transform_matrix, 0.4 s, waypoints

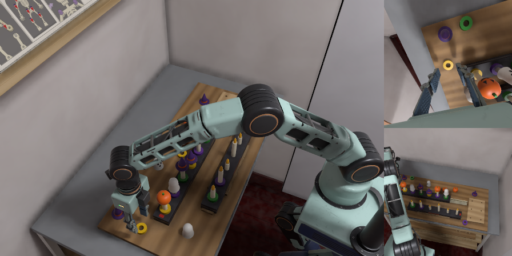R 514 381 85, 0 0 -100, 13 -99 0, 50. Base. Camera 90 715 1035, 38 -57 -73, -84 -54 -1
matrix: 0.992 0.129 -0.005 0.514 0.129 -0.992 -0.001 0.381 -0.005 0.000 -1.000 0.085; gripper: 0.050
base: 0.000 0.000 0.000

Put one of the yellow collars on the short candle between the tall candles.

matrix: 0.992 0.130 -0.001 0.514 0.130 -0.992 0.004 0.380 0.000 -0.004 -1.000 0.042
